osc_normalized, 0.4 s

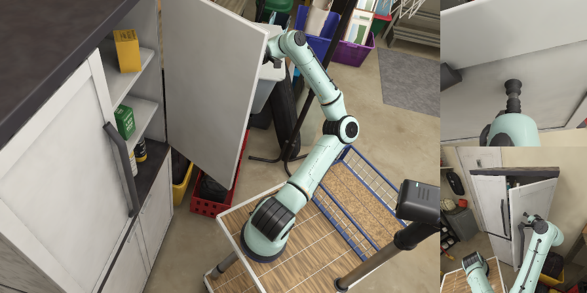R 225 -456 1503, 99 11 0, 0 0 100, 0. Camera 727 200 2093, -39 -50 -77, -86 50 10

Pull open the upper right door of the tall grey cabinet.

[-0.344, -0.156, -0.004, 0.008, -0.003, 0.322, 1.00]
